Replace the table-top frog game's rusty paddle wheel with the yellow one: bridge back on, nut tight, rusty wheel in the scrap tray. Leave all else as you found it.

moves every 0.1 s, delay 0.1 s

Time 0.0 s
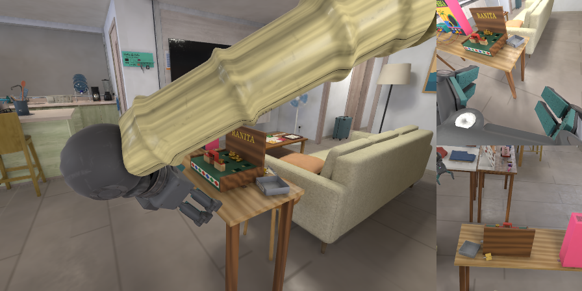C517 R490553346534560572569537437112e579467298

hold
B504500499
B513500495
B526500491
B539500486
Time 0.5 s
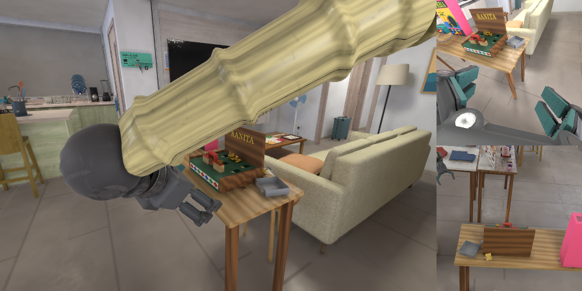C517 R490552346534560573569537438112e579468297

B549499482
B556499479
B562499479
B564499479
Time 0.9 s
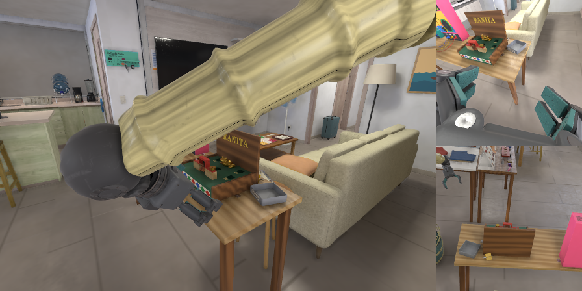C517 R490553346534560573569537437112e579468295

B563499479
B557499480
B550499482
B541499486
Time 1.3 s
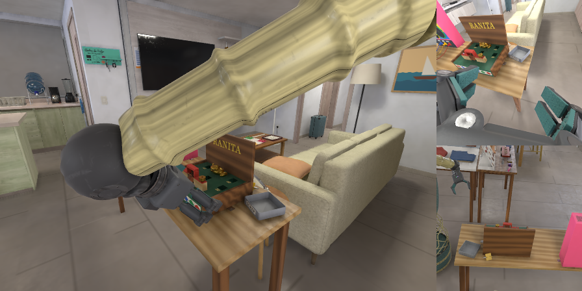C517 R490553346534560572569537437112e579468296

B529500491
B515500496
hold
hold
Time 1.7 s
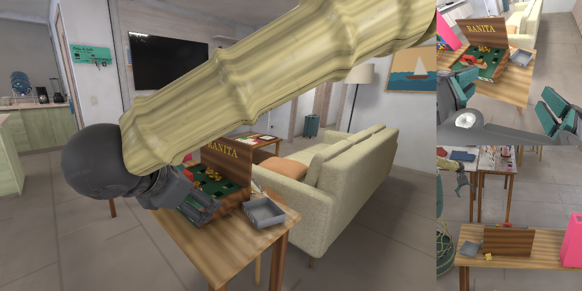C517 R490553346534560572569537437112e579468298

hold
hold
hold
R500500500
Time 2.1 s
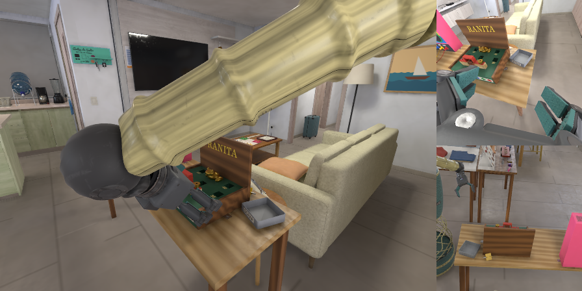C517 R490553346534560572569537437112e579468298

R500500505498500501500
R499500511496500502495
R499500522493500503500
R498501532489500505495
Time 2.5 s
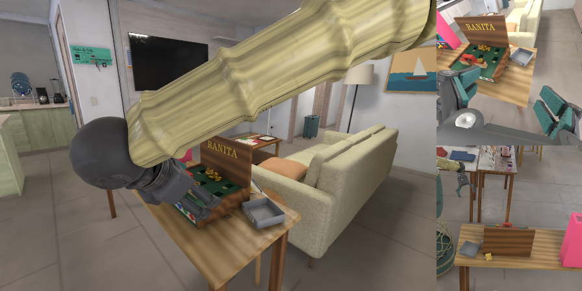C517 R490553350533564570568535436107e581469300

R498501541486500506500
R498501546485500507496e518526535
R497500547485500508500e516528535
R497500547485500508496e512528533
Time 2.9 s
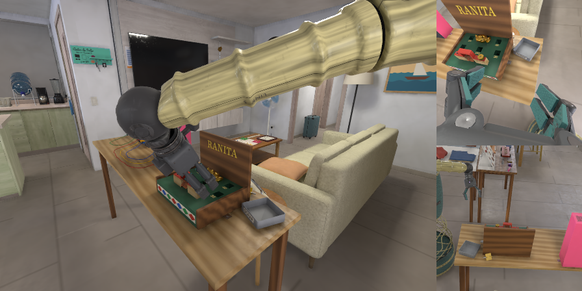C517 R489553367526580555565527429098e587477312

R497501546485500507500
R497501546485500507496
R497500547485500508500
R498500546485500508496
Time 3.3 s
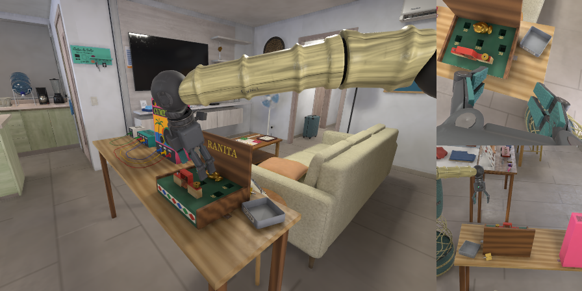C517 R488552388517593534562517424089e591489326

R497500545485500507500
R496500545485500507496e488528530
R496500542487500507500e487528528
R499501537489500506500
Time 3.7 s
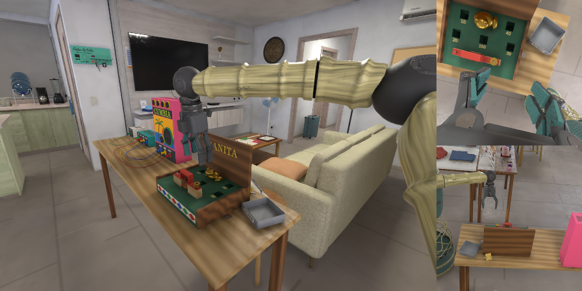C517 R486552407506599511561505421081e587500339

R499500525492500504500
R498500514495500503500
R498500506
hold
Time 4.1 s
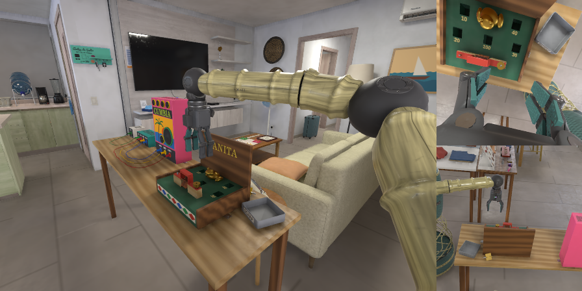C517 R486552417500600499561500421081e582508346

hold
R500499499
hold
hold
hold
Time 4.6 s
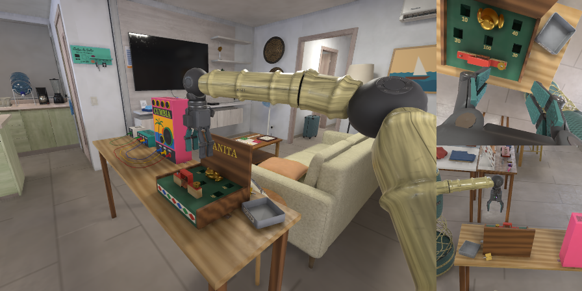C517 R486552417500600500561500421081e582508346

R499502500500504500497
R499506502500508500488
R498512504500515499500
R496518505500522499490
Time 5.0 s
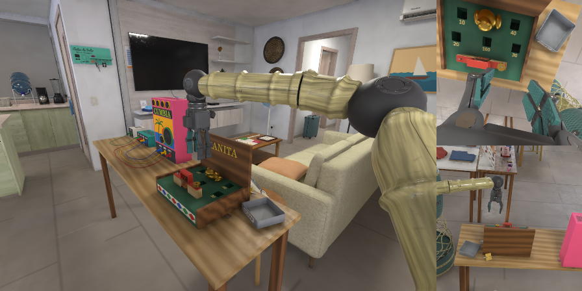C517 R486554418500600500554500416069e581508346

R495522506500528500500
R495525507500532500489
R496525508500533500500
R496525508501532500492
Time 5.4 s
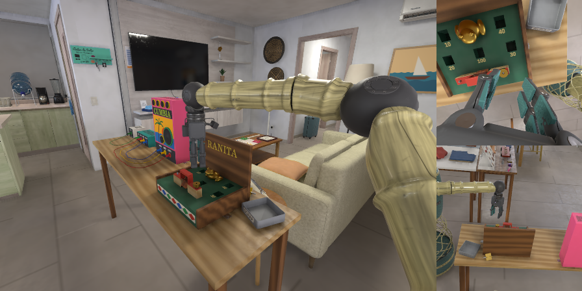C517 R484564421500600499514499401047e578508347

R496523507501530500500
R496519505500526500500
R497513504500518500497
R499508503501511500500
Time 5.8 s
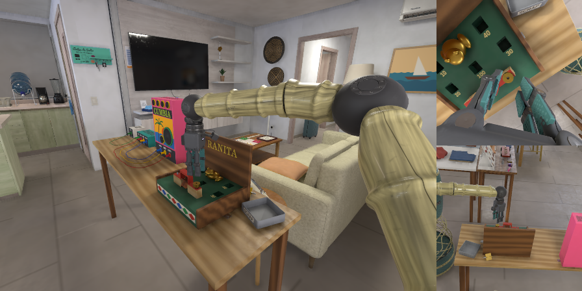C517 R482573424500600500472500404036e574508347

R500503501500505500500
hold
R499500500500500500500
hold
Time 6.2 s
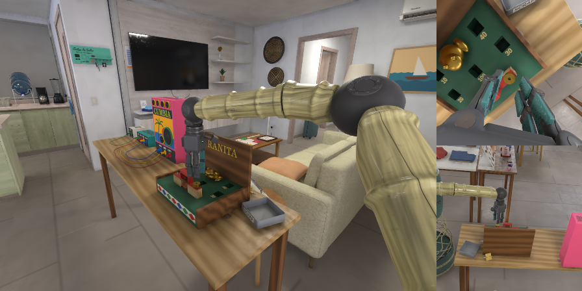C517 R482575425500600500466500406036e573508348

R500500499
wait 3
R500503500
R500507499
R499512499
